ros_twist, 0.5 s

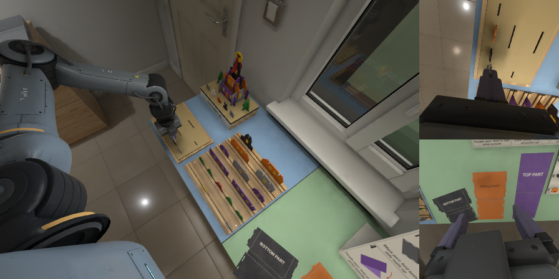R 370 -385 254, 0 0 -100, 0 -100 0, 94. L 339 445 122, 0 0 -100, 99 -15 0, 3. Base. Head 47 63. Camera 203 47 838, 31 34 -89, 74 -68 0

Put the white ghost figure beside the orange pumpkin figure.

right_twist: {linear: {x: 0.000, y: 0.000, z: 0.000}, angular: {x: 0.00, y: 0.00, z: 0.00}}
right_gripper: {position: 0.094}
left_twist: {linear: {x: 0.032, y: 0.206, z: -0.035}, angular: {x: 0.00, y: 0.00, z: 0.00}}
left_gripper: {position: 0.000}
cmd_vel: {linear: {x: 0.000, y: 0.000}, angular: {z: 0.000}}
head: {pan: 0.00, tilt: 0.00}
